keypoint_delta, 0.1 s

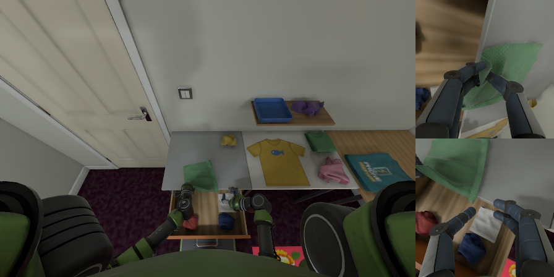R 121 871 209, -29 77 57, 87 -4 50, 31, tips 0 -25 145, 12 24 147, -12 23 147. L -109 921 254, 4 93 38, -18 -36 91, 0, tips 0 0 144, 12 -5 147, -12 -4 147. Base. Head 0 55. Camera 1758, 0 82 57, 100 0 0

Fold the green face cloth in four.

R483495523505508491514508492t500500500i500501500m500502500 L500500500500500500500500500t500472480i500526485m500524486 B500500500
